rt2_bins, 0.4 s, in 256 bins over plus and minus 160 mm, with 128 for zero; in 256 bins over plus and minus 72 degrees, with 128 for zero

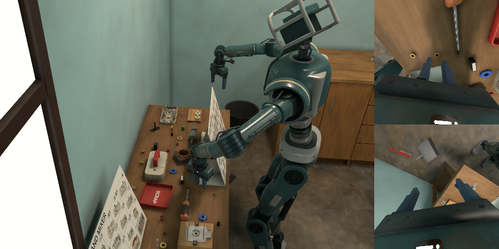R 498 -460 130, -1 -1 -100, -83 55 1, 92. L 341 320 44, -3 -14 -99, 97 -26 1, 26. Base. Camera -39 1592 1275, 28 -78 -56, -94 -35 2

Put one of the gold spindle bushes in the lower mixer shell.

0 128 128 128 128 128 128 41 127 129 114 129 128 129 195 128 128 128
